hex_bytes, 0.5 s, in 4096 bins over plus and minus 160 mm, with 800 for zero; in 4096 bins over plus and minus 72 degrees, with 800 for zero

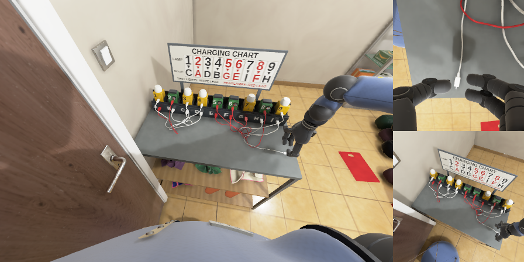R 470 656 403, -1 100 0, 26 1 96, 25, tips 0 -24 159, 15 23 160, -15 23 160. Base. Camera 712, 0 78 62, 100 1 0

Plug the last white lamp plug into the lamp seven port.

7CD8009A27FB804824D608008008008008008008008008008008007FF
